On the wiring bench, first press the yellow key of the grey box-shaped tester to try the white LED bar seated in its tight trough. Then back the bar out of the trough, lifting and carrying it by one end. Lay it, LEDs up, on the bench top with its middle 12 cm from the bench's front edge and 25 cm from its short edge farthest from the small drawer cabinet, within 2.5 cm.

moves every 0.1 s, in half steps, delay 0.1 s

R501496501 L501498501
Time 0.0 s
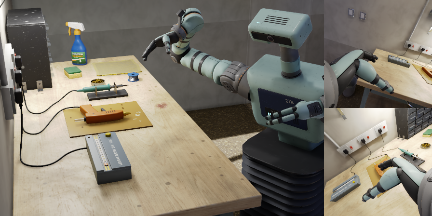C522 R495610633474545415413528541080t513490603i518589604m503590605e520631717 L579625529431546556567510574080t513510603i518411604m503411605e698621517

R503498500
R504502496497498497500
R507506484494494492500
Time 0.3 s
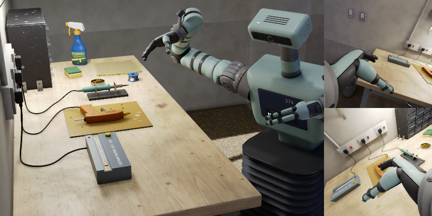C522 R495610633474546415413528541080t513490603i518589604m503590605e520631717 L579625529431546556567510574080t513510603i518411604m503411605e698621517

R511510474491490486500
R516514463487486479500
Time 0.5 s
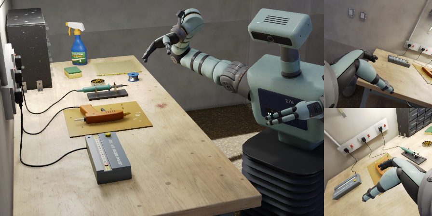C522 R495611631477544413413531539080t513490603i518589604m503590605e520631716 L579625529431546556567510574080t513510603i518411604m503411605e698621517

R523518453482482472500
R531522444477480464500
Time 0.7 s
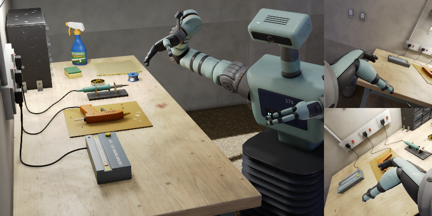C522 R497613627485542410414540533080t513490603i518589604m503590605e519632715 L579625528431546556566509574080t513510603i518411604m503411605e698621517

R540522435472478454500
R548518432469478443500
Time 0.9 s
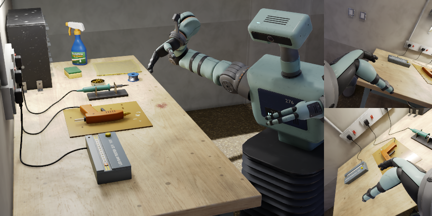C522 R501615620497535406418553522080t513490603i518589604m503590605e518632714 L579625528431546556566509574080t513510603i518411604m503411605e698621517

R558514431466480429500
R563506431465482415500e478508476
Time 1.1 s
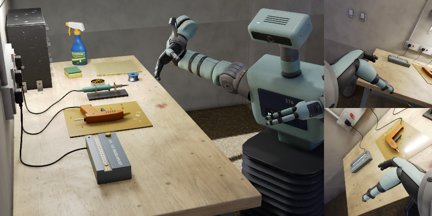C522 R506617612511523403431571509080t513490603i518589604m503590605e516633712 L579625528431546556566509574080t513510603i518411604m503411605e698621517

R564494433467486402500e475510474
R557482438469490388500e478506476
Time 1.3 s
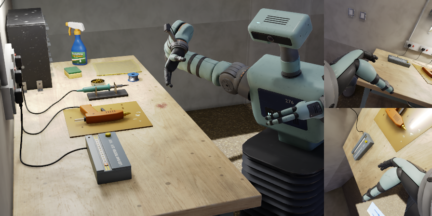C522 R513618604522505403456590495080t513490603i518589604m503590605e514634710 L579625528431546556566510574080t513510603i518411604m503411605e698621517

R545474444473496375500e481504476
R527466446480504362500e480502472 L503496503
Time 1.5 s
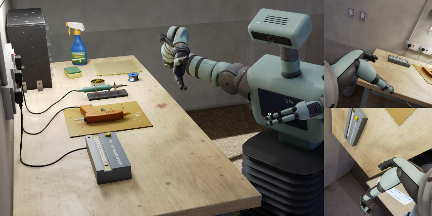C522 R520616597523484404497598483080t513490603i518589604m503590605e511634707 L579625528431546556566509574080t513510603i518411604m503411605e698621517

R502464446488510353500e478502474
R470466447494516345500e478502471
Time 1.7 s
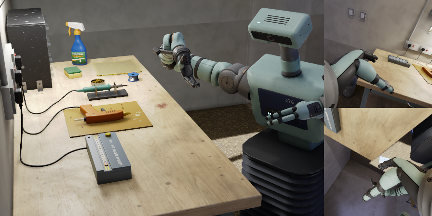C522 R523612591509468406545586475080t513490603i518589604m503590605e509634704 L579625529431546556566510574080t513510603i518411604m503411605e698621517

R435474449495522340500e480504472
R398482450492530338500
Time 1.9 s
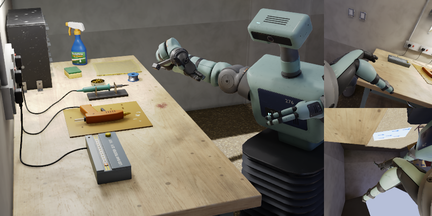C522 R519608585484468407584546470080t513490603i518589604m503590605e507634701 L579625528431546556566509574080t513510603i518411604m503411605e698621517

R366490452488538345500
R350498457484544360500
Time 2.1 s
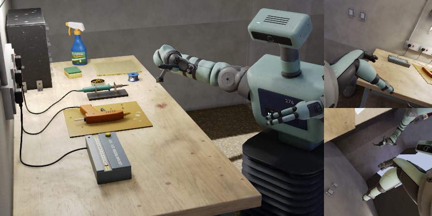C522 R507607579458484410591489460080t513490603i518589604m503590605e505634698 L579625529431546556566510574080t513510603i518411604m503411605e698621517

R356510460484546377500
R373522462488546394500
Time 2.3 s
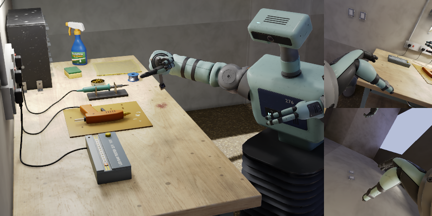C522 R490607574442507419565443449080t513490603i518589604m503590605e502634693 L579625529431546556566509574080t513510603i518411604m503411605e698621517

R394534463492544407500e473492430
R416542467497544417500e477482431
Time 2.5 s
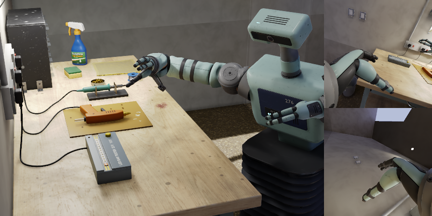C522 R475611570437529428527422444080t513490603i518589604m503590605e498635686 L579625528431546556566509574080t513510603i518411604m503411605e698621517

R434542473501544426500e483472431
R451542479504544438500e487468432
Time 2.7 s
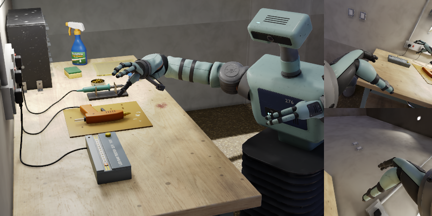C522 R465616566439548438492418444080t513490603i518589604m503590605e496633679 L579625529431546556566510574080t513510603i518411604m503411605e698621517

R466534487507544449500e493460438
R476528496509540459500e496464444
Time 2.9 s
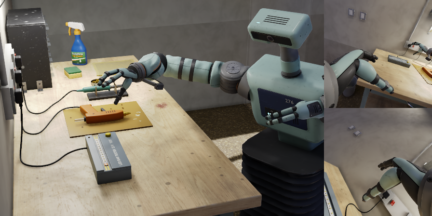C522 R459622564443564448463424446080t513490603i518589604m503590605e495629672 L579625528431546556566510574080t513510603i518411604m503411605e698621517

R483516503509538467500e500462450
R487510507509536476500e503462459
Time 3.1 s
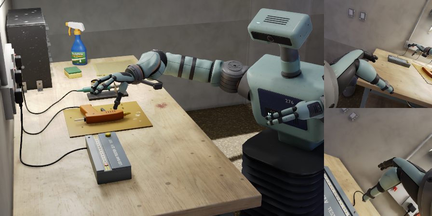C522 R456626563447574459444433451080t513490603i518589604m503590605e494625666 L579625528431546556566509574080t513510603i518411604m503411605e698621517

R492500512508530483500e505462463
R495496514507526487500e504470470
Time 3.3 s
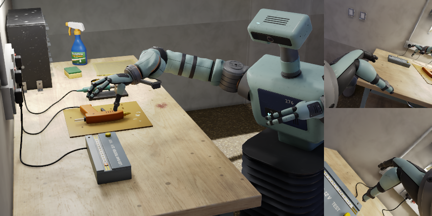C522 R455628564450581468431441458080t513490603i518589604m503590605e495620662 L579625528431546556566510574080t513510603i518411604m503411605e698621517

R499494513505522491500e509476476
R499494510506516494500e505482483
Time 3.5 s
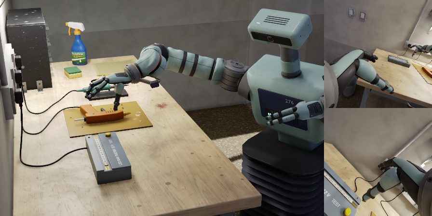C522 R454628566452584475424446464080t513490603i518589604m503590605e495617660 L579625528431546556566510574080t513510603i518411604m503411605e698621517

R499494507503508497500e503492489
R502494504
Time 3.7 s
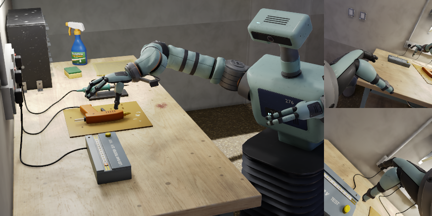C522 R454628567452586480421448467080t513490603i518589604m503590605e496614658 L579625528431546556566509574080t513510603i518411604m503411605e698621517

hold
hold
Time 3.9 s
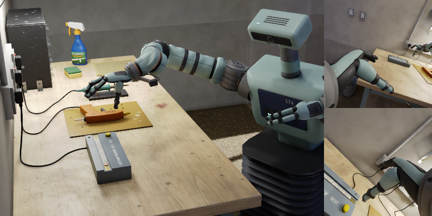C522 R454628567453586481420449468080t513490603i518589604m503590605e496614658 L579625528431546556567509574080t513510603i518411604m503411605e698622517

hold
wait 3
R502494504
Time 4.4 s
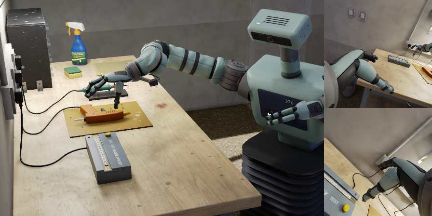C522 R454627567452586481420449468080t513490603i518589604m503590605e496614658 L579625528431546556566509574080t513510603i518411604m503411605e698622517

hold
R503496503500502500500
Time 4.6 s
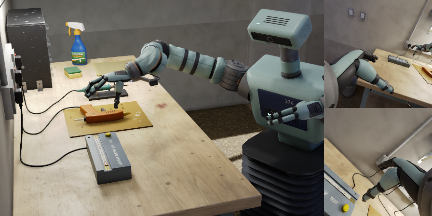C522 R454627567452586481420449468080t513490603i518589604m503590605e496614658 L579625528431546556567509574080t513510603i518411604m503411605e698622517

hold
hold
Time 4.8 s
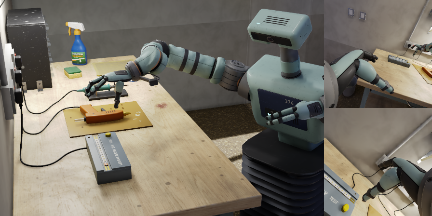C522 R454627567452586481420449469080t513490603i518589604m503590605e496614658 L579625528431546556567510574080t513510603i518411604m503411605e698622517

R492512500t500504501i500497501m500496500
R484530499i500495501m500495500
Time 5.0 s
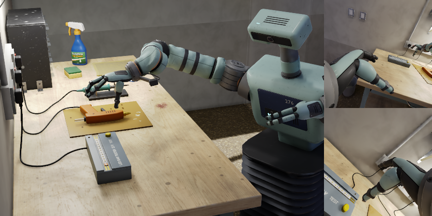C522 R454627567452586481420449469080t513490603i518589604m503590605e496614658 L579625528431546556566510574080t513510603i518411604m503411605e698622517

R482546496t500504501m500495500
R482552496t500505500i500495500m500495500
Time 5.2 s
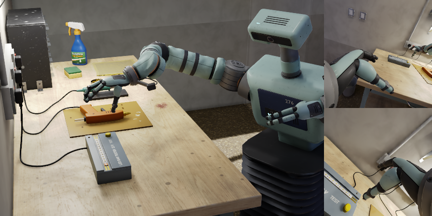C522 R452632567452586481420449469080t513493604i518585605m503586605e496615657 L579625528431546556566510574080t513510603i518411604m503411605e698622517

R487548499t500506501i500497501m500499500
R496536502t500518502i500490502m500495501
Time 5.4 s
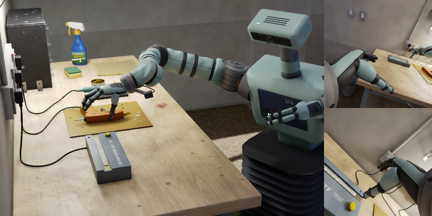C522 R450638566452586481420449469074t513496605i518582605m503583605e495618657 L579625528431546556566509574080t513510603i518411604m503411605e698622517

R500518503t500503500i500498500m500498500
Rt500512500i500492500m500495500
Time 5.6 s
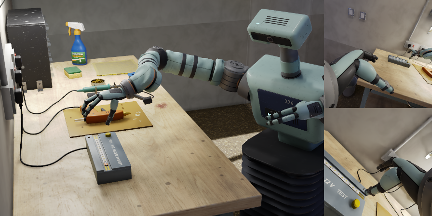C522 R449642566452586481420449469063t513504606i518578607m504581606e495620657 L579625528431546556566509574080t513510603i518411604m503411605e698622517

R501496501t500492499i500505499m500500499
Ri500504499m500501500
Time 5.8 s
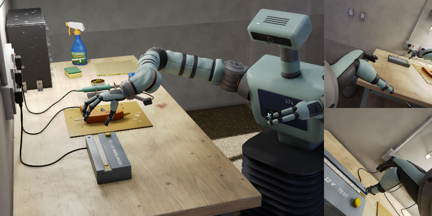C522 R449642566452586481420449469058t513507606i518575606m504579605e494620657 L579625528431546556567510574080t513510603i518411604m503411605e698622517

hold
hold
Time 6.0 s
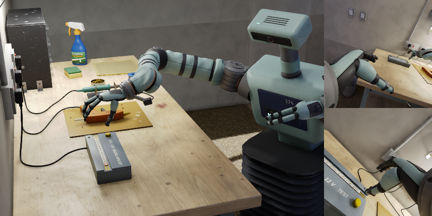C522 R449642566452586481420449469068t513500605i518580606m504580605e494620657 L579625528431546556566510574080t513510603i518411604m503411605e698622517

R503498503
R503504506
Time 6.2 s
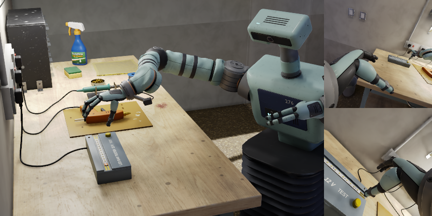C522 R449642566452586481420449469070t513498605i518580605m504581605e494620657 L579625528431546556567509574080t513510603i518411604m503411605e698622517

R503508506
R503508506
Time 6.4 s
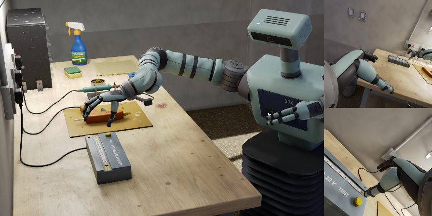C522 R449643566452586481420449469070t513498605i518580605m504581605e494621657 L579625528431546556567509574080t513510603i518411604m503411605e698622517

R503508506
R503508503
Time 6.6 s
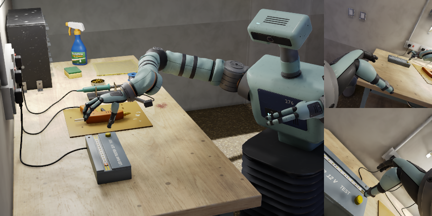C522 R450644567452586481420449469070t513498605i518580605m504581605e494621658 L579625528431546556567509574080t513510603i518411604m503411605e698622517

R501508501
R501508501
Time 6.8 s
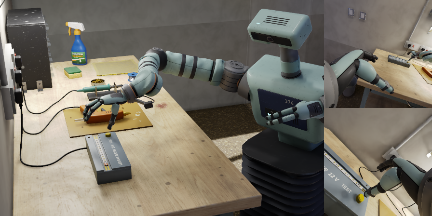C522 R450646567452586481420449469070t513498605i518580605m504581605e494621658 L579625528431546556567510574080t513510603i518411604m503411605e698622517

R501508501
R501508501
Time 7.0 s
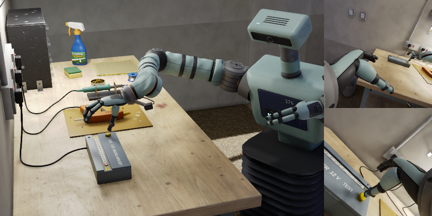C522 R450647567452586481420449469070t513498605i518580605m504581605e494622658 L579625528431546556567509574080t513510603i518411604m503411605e698622517

R501508501
R503508503
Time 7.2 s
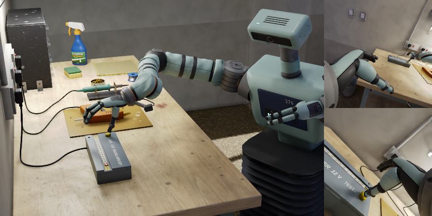C522 R450648567452586481420449469070t513498605i518580605m504581605e494622658 L579625528431546556567509574080t513510603i518411604m503411605e698622517

R503508503
R500508503
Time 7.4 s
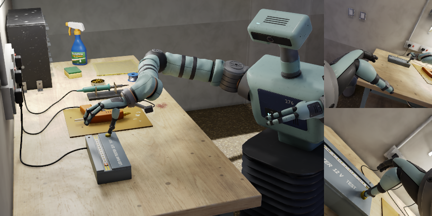C522 R450649567452586481420449469070t513498605i518580605m504581605e494623658 L579625528431546556567510574080t513510603i518411604m503411605e698622517

R500510503t500500499
R499512501e500500494
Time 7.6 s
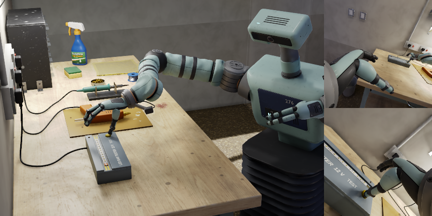C522 R450650567452586481420449469070t513498605i518580605m504581605e494623658 L580625529431546556566510574080t513510603i518411604m503411605e698622517

R499498501e500500494
Re498506496
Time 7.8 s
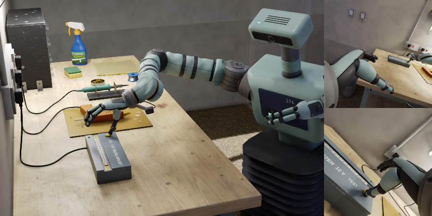C522 R450650567453586481420449469069t512499604i518580605m504581605e494623658 L580625529431545556567510574080t513510603i518411604m503411605e698621517

Rt500498500
hold
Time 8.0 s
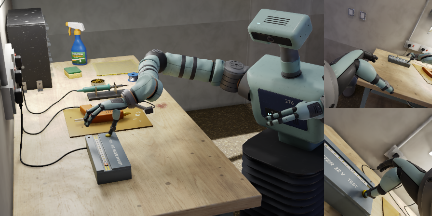C522 R450650567453586482420449469071t512497604i518580605m504581605e494623658 L579626528431546556567509574080t513510603i518411604m503411605e698622517

hold
hold
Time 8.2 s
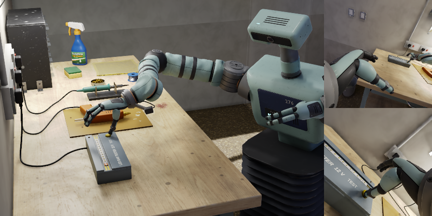C522 R450650567453586481420449469070t513498604i518580605m504581605e494623658 L579625528431546556566509574080t513510603i518411604m503411605e698622517

R493484502
R480472500
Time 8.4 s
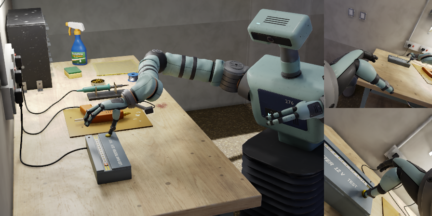C522 R450650567453586481420449469071t513497604i518580605m504581605e494623658 L579625528431546556566510574080t513510603i518411604m503411605e698622517

R459482500t500501500
R443498498
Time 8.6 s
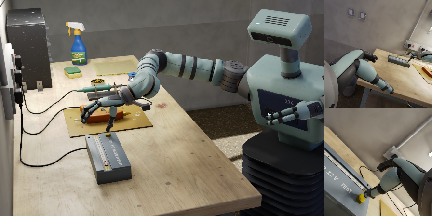C522 R447647567453586481420449469072t513497604i518580605m504581605e494623658 L579625528431546556566510574080t513510603i518411604m503411605e698622517

R458514501t500501500
R482522502
